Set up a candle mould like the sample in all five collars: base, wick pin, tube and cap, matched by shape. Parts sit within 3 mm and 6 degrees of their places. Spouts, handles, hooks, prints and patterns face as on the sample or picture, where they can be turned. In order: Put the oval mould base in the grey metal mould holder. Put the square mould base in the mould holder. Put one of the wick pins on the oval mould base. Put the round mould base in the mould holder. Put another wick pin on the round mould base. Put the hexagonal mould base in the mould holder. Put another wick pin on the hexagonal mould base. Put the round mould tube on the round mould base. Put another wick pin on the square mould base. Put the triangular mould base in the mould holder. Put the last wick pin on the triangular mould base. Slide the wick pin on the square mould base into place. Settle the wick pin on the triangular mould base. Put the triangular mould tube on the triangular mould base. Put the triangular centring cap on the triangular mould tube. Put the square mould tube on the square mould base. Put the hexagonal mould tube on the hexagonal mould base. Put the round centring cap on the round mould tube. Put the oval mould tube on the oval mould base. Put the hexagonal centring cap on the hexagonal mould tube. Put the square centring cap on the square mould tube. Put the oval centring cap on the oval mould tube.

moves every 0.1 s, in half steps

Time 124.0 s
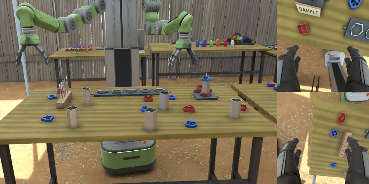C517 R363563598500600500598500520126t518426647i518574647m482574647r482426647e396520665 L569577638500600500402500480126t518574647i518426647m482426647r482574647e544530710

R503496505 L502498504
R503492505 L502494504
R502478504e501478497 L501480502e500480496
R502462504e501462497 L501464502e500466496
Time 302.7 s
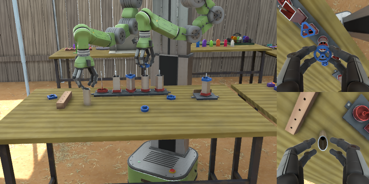C517 R436588572500600500578500562037t518474646i518527646m482527646r482474646e470535641 L512572613500600500568500573031t519523646i518476646m482475646r482524646e580534640

Li501531487m501531487r501469487
hold
Li501530487m501531487r501469487
Li501530487m501531487r501469487
Li501530487m501531487r501469487
Li501530487m501531487r501469487
L501500502i501530487m501531487r501469487
L503510501500504500500i501530487m501531487r501469487
R501502502500502500500 L505520502500508500500i501530487m501531487r501469487
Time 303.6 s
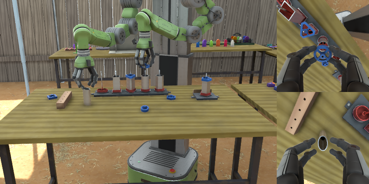C517 R436588572500600500578500562037t518474646i518527646m482527646r482474646e470535641 L512574613500600500570500572031t519523646i518476646m482475646r482524646e580535640

R501510502 L505524502498510501500i501530487m501531487r501469487
R501516502 L503522501i501530487m501531487r501469487
R503520501 L501520502i502530487m502531487r502469487
R503524501 L501520502i502530487m502531487r502469487
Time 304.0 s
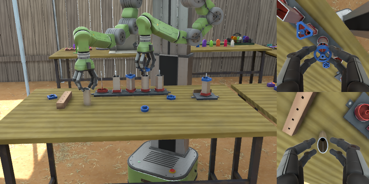C517 R436592572500600500579500562037t518474646i518527646m482527646r482474646e470536641 L512578613500600499572500569031t519523646i518476646m482475646r482524646e581539641

R501528502 L499520503i502530487m502531487r502469487
R502528504 L499522503i502530487m502531487r502469487
R501528502 L500522504i502530487m502531487r502469487
R501528502 L502520504i502530487m502531487r502469487
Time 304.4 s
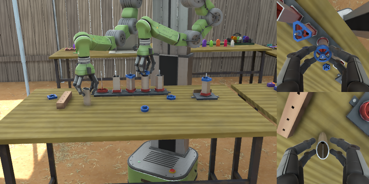C517 R436598572500600500579500562037t518474646i518527646m482527646r482474646e471539641 L512583613500600499572500569031t519523646i518476646m482475646r482524646e581542641

R501526502 L502516504i502530487m502531487r502469487
R501524502 L501516502i502530487m502531487r502469487
R501520502 L501514502i502530487m502531487r502469487
R501516502 L501512502i502530487m502531487r502469487
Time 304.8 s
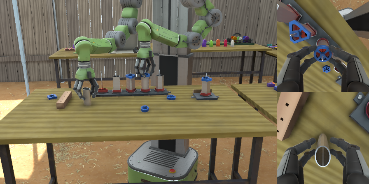C517 R436603572500600500579500562037t518474646i518527646m482527646r482474646e471540641 L512586613500600499572500569031t519523646i518476646m482475646r482524646e581544641

R501510502 L503510501i502530487m502531487r502469487
R501506502 L503510501i502530487m502531487r502469487
L501504502i502530487m502531487r502469487
L501500502i502530487m502531487r502469487
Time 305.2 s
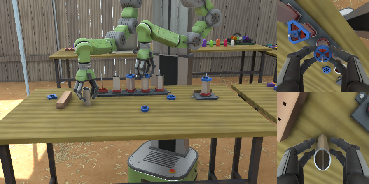C517 R436605572500600500579500562037t518474646i518527646m482527646r482474646e471541641 L512587613500600499572501569031t519523646i518476646m482475646r482524646e582544641

Li502530487m502531487r502469487
Li502530487m502531487r502469487
Li502530487m502531487r502469487
Li502530487m502531487r502469487
Li502530487m502531487r502469487
Li502530487m502531487r502469487
Li502530487m502531487r502469487
Li502530487m502531487r502469487
Rt500502500i500498500m500498500r500502500 Lt499484494i502524491m502524491r502476491
R501500502t500504500i500496500m500496500r500504500 Lt499494498i501508498m501509498r501491498
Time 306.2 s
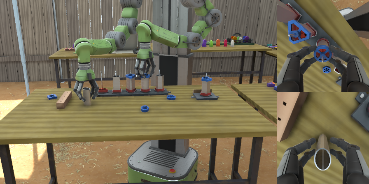C517 R436605572500600500579500562036t518474646i518526646m482526646r482474646e471541641 L512587613500600499572501569031t520523646i518476646m482475646r482524646e581544641

L504498503t500501500i500499500m500499500r500501500
R501500502t500504500i500496500m500496500r500504500 Lt500501500i500499500m500499500r500501500
Rt500504500i500496500m500496500r500504500 L501500502t500501500i500499500m500499500r500502500
Ri500496500m500496500r500504500 Lt500502500i500499500m500499500r500502500
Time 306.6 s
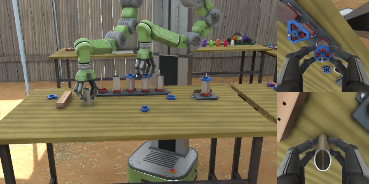C517 R436605572500600500579500562027t518479646i518522646m482522646r482478646e471541641 L512587613500600499572500569037t520525646i518472646m482473646r482526646e582544641

Rt500504500i500496500m500496500r500504500 Lt500506500i500496500m500495500r500506500
Rt500504500i500496500m500496500r500504500 Lt499508500i500493500m500493500r500507500
Rt500499500i500496500m500499500r500501500 L501498502i500494500
Rt500503499i500494498m500493498r500506498 L503490501500502500500t499503500i500497500m500498500r500503500
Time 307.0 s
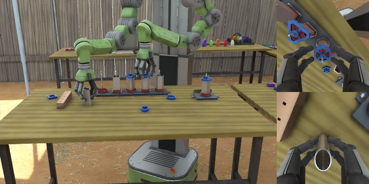C517 R436605572500600500579500562022t518481646i518519647m482520647r482481647e471541641 L512587613500600499572500569050t519533646i518467646m482467646r482533646e582544641

Rt500512495i500482493m500481493r500518493 L505480497
R501494502t500521491i500472486m500471486r500529486 L511466483500506500500
R503488501t500522490i500471485m500470485r500531484 L522456465500510500500
R503480501r500530485 L535454442500518500500
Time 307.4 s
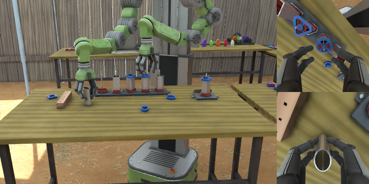C517 R436604572500600500579500562018t519483646i518517645m482517646r482483646e471541641 L514581610500600500575500566051t519533646i518466646m482467646r482533646e581541641

R504474503t500520491 L545458423500524500500
R503464505500496500500 L550474412500526500500
R505460509500494500500 L554488407499528498500
R509462516500488500500 L555502404499530498500
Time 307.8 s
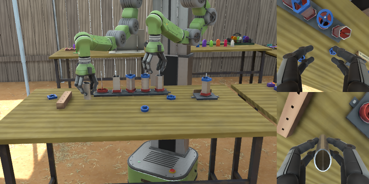C517 R437597573500600499577501564017t519484645i518517645m482517646r482483645e471540642 L525575590500600500587500549051t519533646i518466646m482467646r482533646e579539639

R516468521502484499500 L554508407497530499500e480510472
R517478523503482501500e506494506 L549516419497524499500e486506474
R516484521500484500500 L541522432497520499500e489506476
R513494520500486500500e506506511 L528526455497514499500e493508483
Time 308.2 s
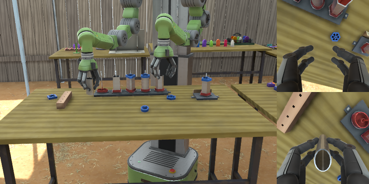C517 R440593577500600500569501573017t519484645i518517645m482517646r482483645e473539646 L534579573500600500594500534051t519533646i518466646m482467646r482533646e576540634

R508494514500490500500e505502509 L515522474497510499500
R505496509 L508516489
R503498505502498499500
hold
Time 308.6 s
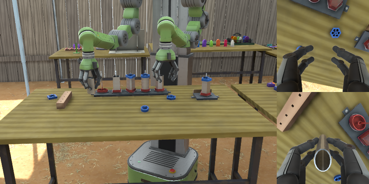C517 R441592578500600500566500575017t519484645i518517645m482517646r482483645e474540647 L536581571500600500595500531051t519533646i518466646m482467646r482533646e576542633

hold
hold
L501500502 B498497503
Le499488498 B492487512
B483473524
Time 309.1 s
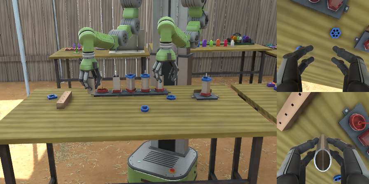C517 R442593578500600501565499576017t519484645i518517645m482517646r482483645e473539648 L536582572500600500595500533051t519533646i518466646m482467646r482533646e575541636

B476460535
R494496515497500499500 B472453541
B471451543
B473455540
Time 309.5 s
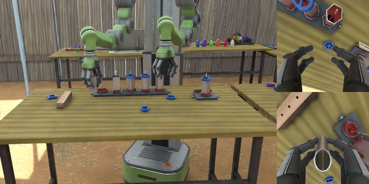C517 R442592585500600500557500582017t519484645i518517645m482517646r482483645e467540658 L537581588500600499591500541051t519533646i518466646m482467646r482533646e569541657

R502502495 B478464532
B487477521
hold
hold
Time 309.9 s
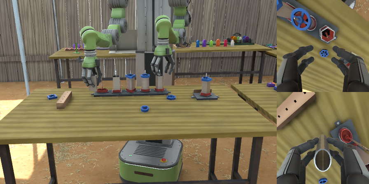C517 R441592590500600500550500586017t519484645i518517645m482517646r482483645e462539663 L536581601500600499587500549051t519533646i518466646m482467646r482533646e564541669

hold
hold
hold
Rt499520491i501472486m501471486r501529486
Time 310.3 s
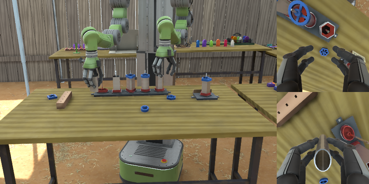C517 R443593588500600500551500586017t519484645i518517645m482517646r482483645e462540663 L537582599500600500587500549051t519533646i518466646m482467646r482533646e565541668

Ri501472486m501471486r501529486
Ri501472486m501471486r501529486
Ri501472486m501471486r501529486
Ri501472486m501471486r501529486
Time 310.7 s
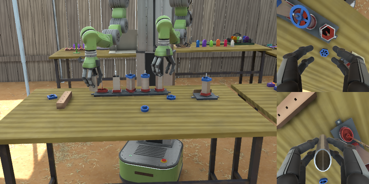C517 R442593589500600500551500586017t519484646i518517645m482517646r482483646e462539663 L536581600500600499587500549051t519533646i518466646m482467646r482533646e564541669

Ri501472486m501471486r501529486 Li500501500m500501500r500499500
R502490504i502472486m501471486r501529486 L503500501t500498500i500503500m500503500r500497500
R500482504i502472486m502471486r502529486 L504502500500502500500t500500501i500500501m500501500r500500501
R500462504i502472486m502471486r502529486e500494496 L509508491500504500500t500498500i500503500m500504500r500496500e499498494
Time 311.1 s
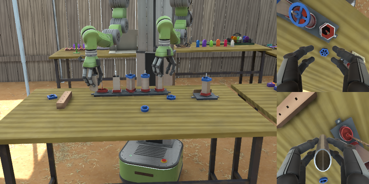C517 R442591589500600500551500586017t519484646i518517645m482517646r482483646e462539663 L537582599500600500588500548048t519532646i518468646m482469647r482532647e565541668

R500442504500498500500i502472486m502471486r502529486 L516512482500508500500t500500501i500500501m500499500r500501500e498500488
R505422513500490500500i502472486m502471486r502529486 L523518472500510500500t500499500i500501500m500499500r500500499
R513412529500478500500i502472486m502471486r502529486 L529524466498512501500r500501500
R520418550500466500500i502472486m502471486r502529486 L529534466498514501500
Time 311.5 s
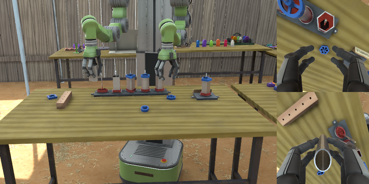C517 R443577592500600499544501590017t519484646i518517645m482517646r482483646e463534665 L541586594500600500591500542047t519532647i518468647m482468647r482532646e564543665

R526430565502454499500i502472486m502471486r502529486 L527540470499512498500
R528458573502448499500i502472486m502471486r502529486 L522548477499510498500
R528488576503448501500i502472486m502471486r502529486 L515552485
R523520563503456501500i502472486m502471486r502529486 L509552491498504501500
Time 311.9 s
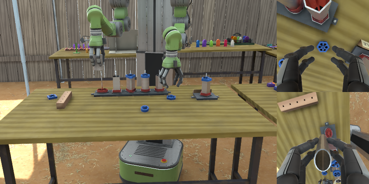C517 R448567603500600499517501599017t519484646i518517645m482517646r482483646e466529677 L545594588500600500593500536047t519532647i518469647m482468647r482532647e564548662

R516544542502470499500i502472486m502471486r502529486 L503544496
R508562523502484499500i502472486m502471486r502529486 L502534499
R504568512502492499500i502472486m502471486r502529486 L500522500
R501560506i502472486m502471486r502529486 L499512503
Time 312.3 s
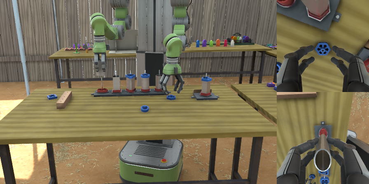C517 R451579611500600500497500600017t519484646i518517645m482517646r482483646e468535684 L546603587500600500594500535047t519532647i518469647m482468647r482532647e564551662

R501544502i502472486m502471485r502529485 L499504503
R500526504t499520491i502472486m502471485r502529485
R502510504i502472486m502471486r502529486 L502500504
R499502503i502472486m502471486r502529486
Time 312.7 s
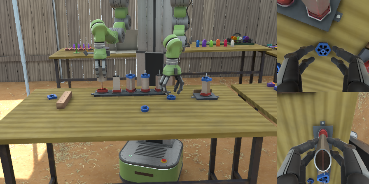C517 R451585611500600500497500600017t519484646i518517645m482517646r482483645e468539685 L546604587500600500594500535047t519532647i518469647m482468647r482532647e564551662

Ri502472486m502471485r502529485
Ri502472486m502471485r502529485
R501498502i502472486m502471485r502529485
Ri502472486m502471485r502529485
Ri502472486m502471485r502529485
Ri502472486m502471485r502529485
Ri502472486m502471485r502529485
Ri502472486m502471485r502529485
Ri502472486m502471485r502529485
Ri502472486m502471485r502529485
Ri502472486m502471485r502529485
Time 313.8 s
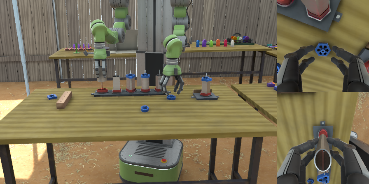C517 R451585611500600500497500600017t519484646i518517645m482517646r482483645e468539685 L546604587500600500594500535047t519532647i518469647m482468647r482532647e564551662

R501508502i502472486m502471485r502529485 L499502503
R502524504i502472486m502471485r502529485 L499506503500502500500
R502538504i502472486m502471485r502529485 L499510503
R499544503499500503500i502472486m502471485r502529485 L499510503
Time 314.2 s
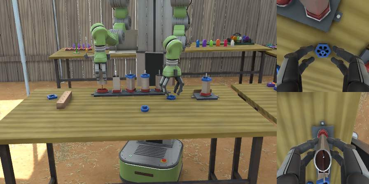C517 R451591611500600500497500600017t519484646i518517645m482517646r482483645e469541685 L546606588500600500594500534047t519532647i518469647m482468647r482532647e564551662

R499540503i502472486m502471485r502529485 L498512501
R499532503i503472486m503471485r503529485 L500512500
R501522502i503472486m503471485r503529485 L501512502
R501516502i503472486m503471485r503529485 L501510502
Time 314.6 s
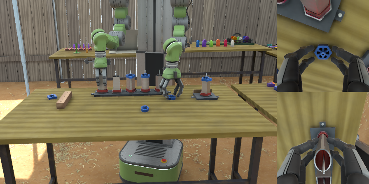C517 R451597611499600500497500600017t519484646i518517645m482517646r482483645e469545686 L546608588500600500594500534047t519532647i518469647m482468647r482532647e564552662

R501516502i503472486m503471485r503529485 L501508502
R501518502i503472486m503471485r503529485 L501508502
R499526503i503472486m503471486r503529486 L501506502
R499534503i503472486m503471486r503529486 L500504500
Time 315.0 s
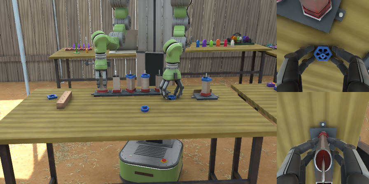C517 R451600611499600499497501600017t519484645i518517645m482517645r482483645e469546686 L546610588500600500594501534047t519532647i518469647m482468647r482532647e564553662

R500532504i503471486m503471485r503528486 L500502500
hold
R500520504
R500512504
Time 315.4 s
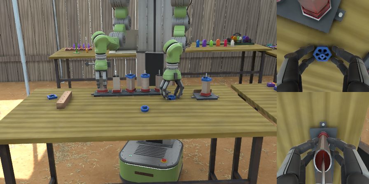C517 R451601611499600499497501600017t519484645i518517645m482517645r482484645e469546686 L546610588500600500594501534047t519532647i518469647m482468647r482532647e564553662

R500510504
R500510504
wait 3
L498500501
hold
